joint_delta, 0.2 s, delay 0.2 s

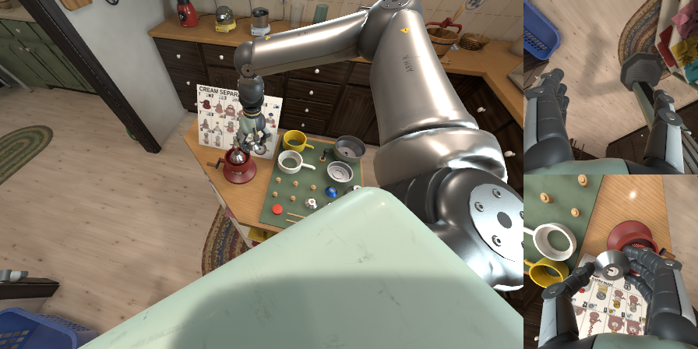R joints 106 38 -117 98 -72 11 72, 547 -233 220, 0 1 -100, 24 97 1, 50, tips 0 -33 145, 23 28 146, 0 35 147, -23 28 146. L joints 5 139 -14 131 -50 32 -136, 348 438 365, 0 0 -100, 0 -100 0, 126, tips 0 76 145, 23 -74 147, 0 -74 147, -23 -74 147. Torso joints 827. Base. Head -29 57. Camera 115 -33 740, 47 -26 -84, -48 -88 0

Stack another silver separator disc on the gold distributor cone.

R459375508338510533475485t500507499i500500500m500490499r500499500 L502500499501500500500500 B500500500
